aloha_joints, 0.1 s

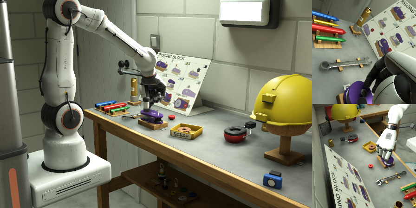R joints -1 -2 126 33 37 -80, 540 102 61, 0 -1 -100, 78 62 0, 13, tips 24 42 155, 24 91 156, 9 62 105, -14 57 94, -31 55 85. Torso joints 457. Base. Camera -511 -1127 533, 64 72 -26, 74 -67 -1
[-0.012, -0.034, 2.205, 0.577, 0.650, -1.390, 0.09, 0.024, 0.042, 0.155, 0.024, 0.091, 0.156, 0.009, 0.062, 0.105, -0.014, 0.057, 0.094, -0.031, 0.055, 0.085, 0.457, 0.000, 0.000, 0.000]

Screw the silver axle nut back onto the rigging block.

[0.039, 0.052, 2.111, 0.571, 0.887, -1.756, 0.09, 0.024, 0.042, 0.155, 0.024, 0.091, 0.156, 0.009, 0.062, 0.105, -0.014, 0.057, 0.093, -0.030, 0.055, 0.084, 0.457, 0.000, 0.000, 0.000]
